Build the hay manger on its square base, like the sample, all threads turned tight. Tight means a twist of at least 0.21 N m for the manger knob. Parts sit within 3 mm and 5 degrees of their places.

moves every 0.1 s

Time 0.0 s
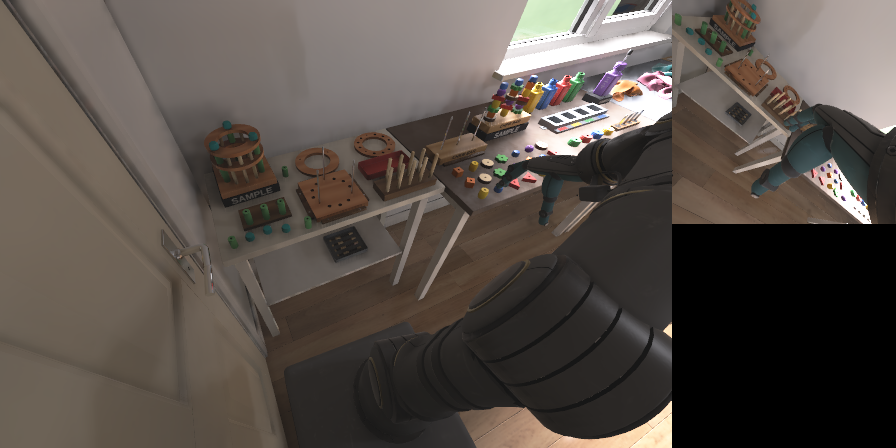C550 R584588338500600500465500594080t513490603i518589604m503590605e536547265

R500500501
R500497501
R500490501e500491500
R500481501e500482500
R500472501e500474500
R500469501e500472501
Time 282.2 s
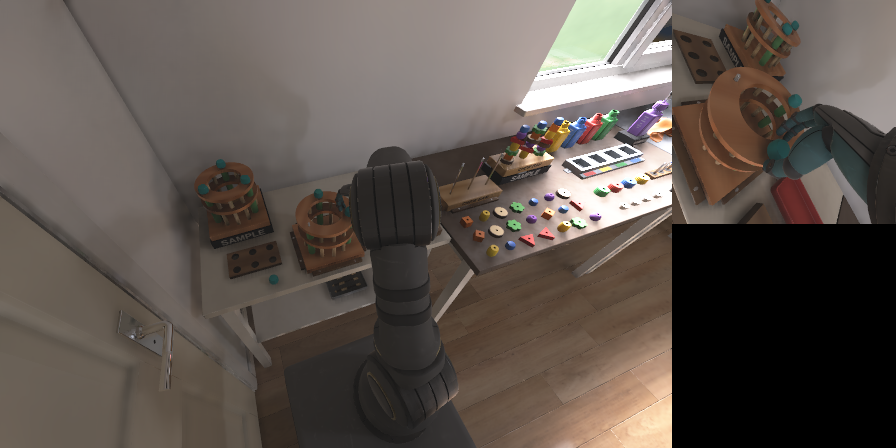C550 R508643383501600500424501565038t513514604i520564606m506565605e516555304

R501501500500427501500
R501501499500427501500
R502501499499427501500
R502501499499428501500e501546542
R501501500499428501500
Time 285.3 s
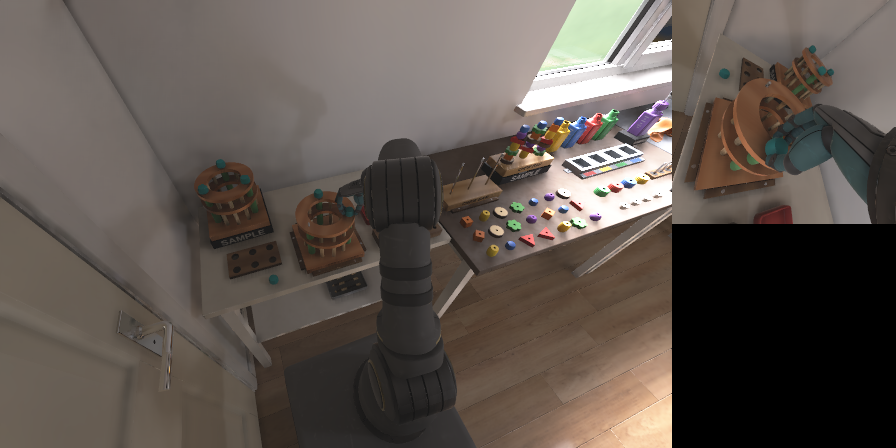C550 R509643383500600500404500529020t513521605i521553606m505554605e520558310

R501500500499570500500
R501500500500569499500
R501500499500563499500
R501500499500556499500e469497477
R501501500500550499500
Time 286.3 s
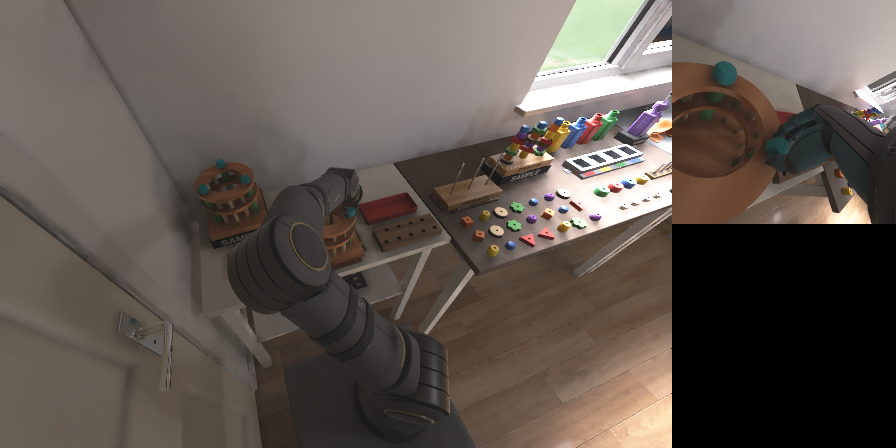C550 R509644383498600498551503586020t513522604i521554606m505555605e481568289

R499498501500569497500
R499498501500571497500
R500499501499571498500
R501499500499567498500
R501499500499560498500t503511497
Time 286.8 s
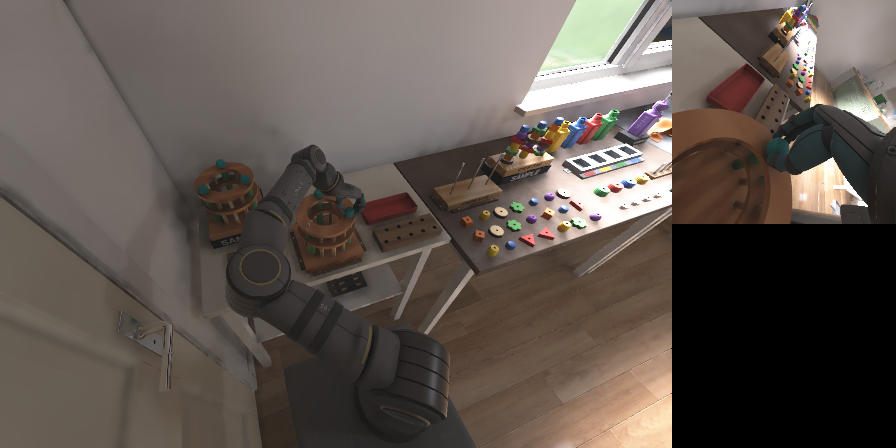C550 R509643383498600500600502506019t512522604i521553606m505556606e471593302

R501499499499545498500t501505499i499496499m500497499
R501499499499528499500t500499500i500500499m500500499
Rt500499500i500501500m500501500
R500499500499503500500t500499500i500502500m500501500
R500499500499490500500t500498500i500502500m500502500
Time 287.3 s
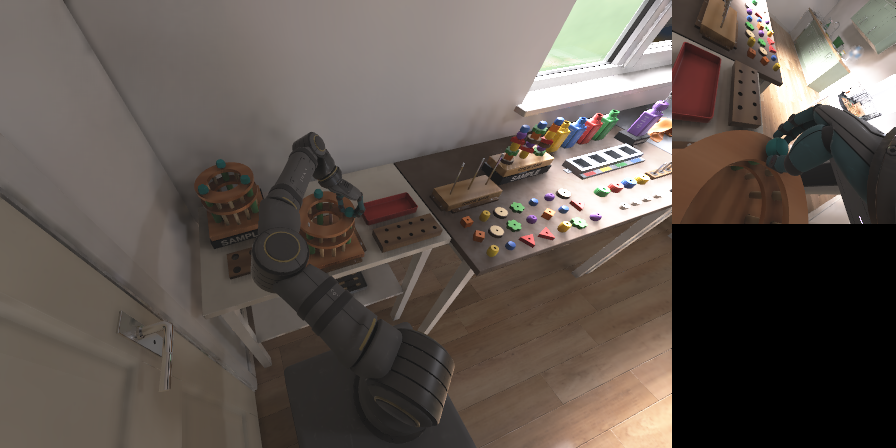C550 R509643383500600500594500465023t511520605i521555606m505557606e476597311

R500500500500473500500t500497500i500503500m500503500
R500500500500455501500t501492500i499510500m500508500e479488462
R501499500500441501500t501495500i499509500m500506500
R501499500500433500500i499505500
R501499499501430500500
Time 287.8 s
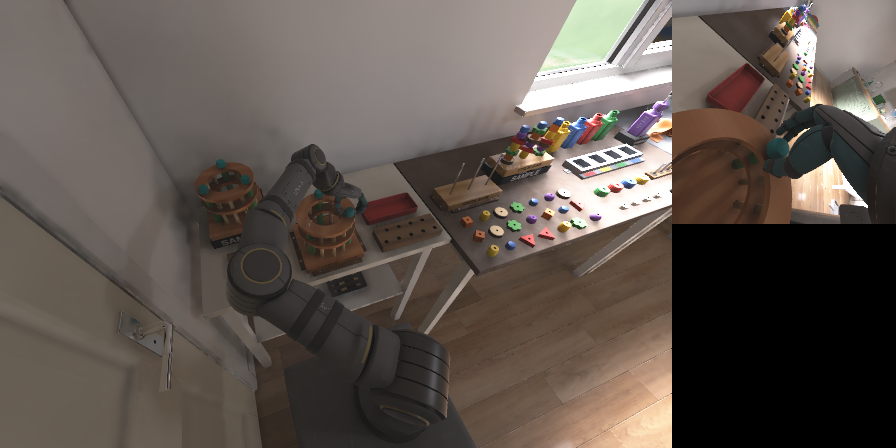C550 R509643383498600499597502525037t512515605i520565606m505565606e471590298

R501500499501428499500
R502500499501428499500m501500499
R502501500501432499500
R502501500501440500500
R501500501501446500500
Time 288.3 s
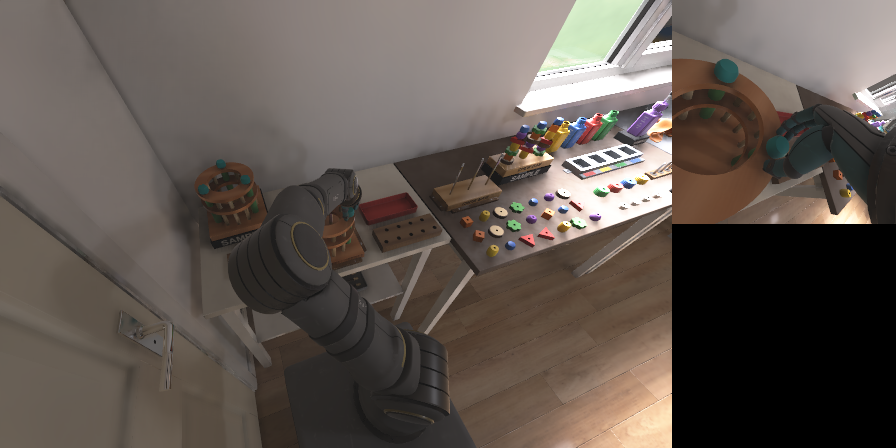C550 R509644383499600498542503591038t512514604i520565606m506565605e489561290

R500497501502451501500e587462513
R499495501502454501500
R500495502502456500500i500500499
R500495502502454500500
R499496502501445501500
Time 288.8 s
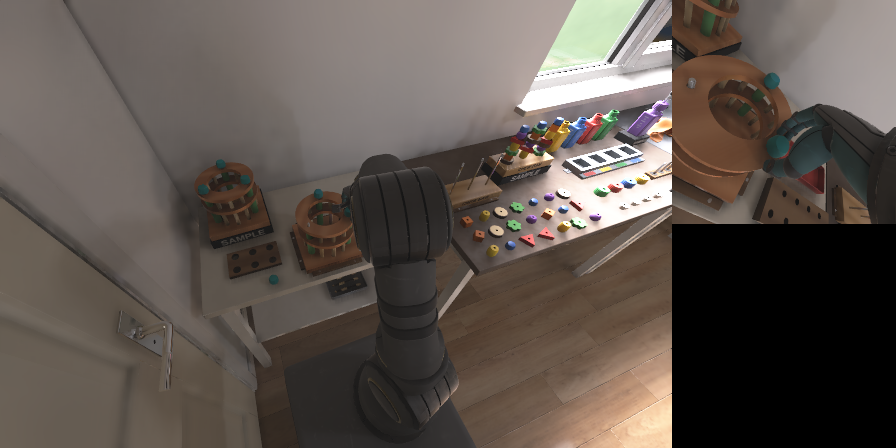C550 R509644383500600498476502597038t512514604i520564605m506565605e517551296

R499497502501436502500
R500499502501430502500
R500500501501428502500
R501501500500427501500
R501501500499427501500
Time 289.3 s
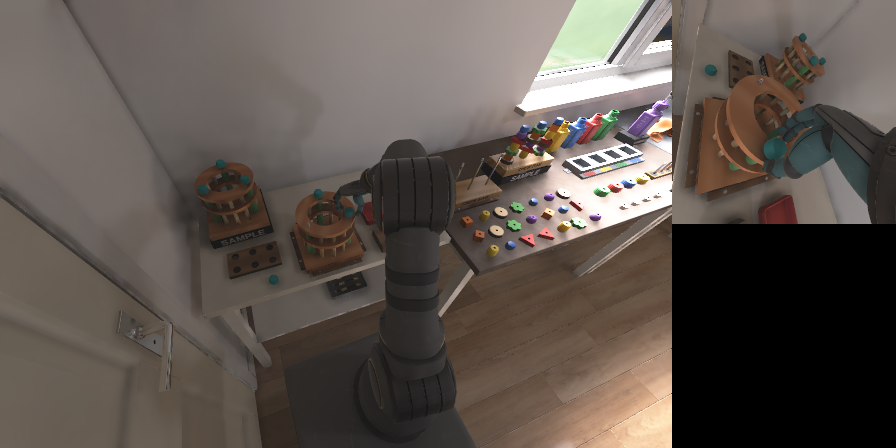C550 R508643383500600500405500532038t512514604i520565605m506565605e522558311

R502501500499427501500e501543546
R501501499499428501500
R501501499500428501500
R500500499500430500500
R501499500500436500500
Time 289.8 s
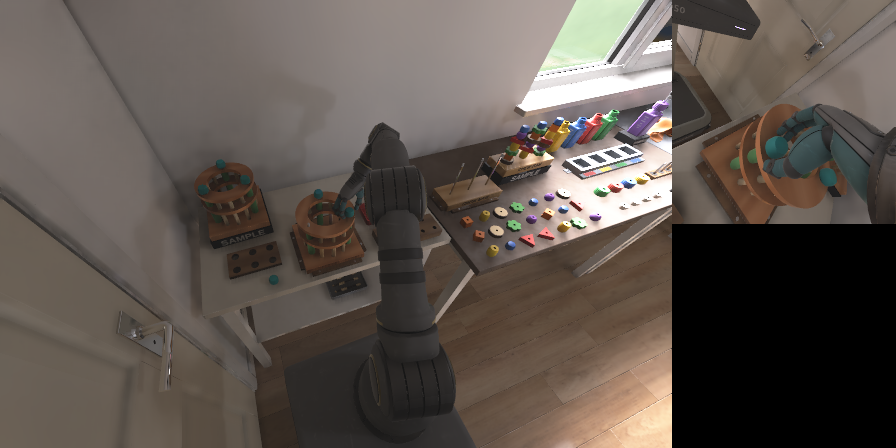C550 R509644383500600500418500443038t512514604i520565605m506565605e522576327

R500499500500447500500
R500499500499466500500
hold
hold
R500500500500499500500
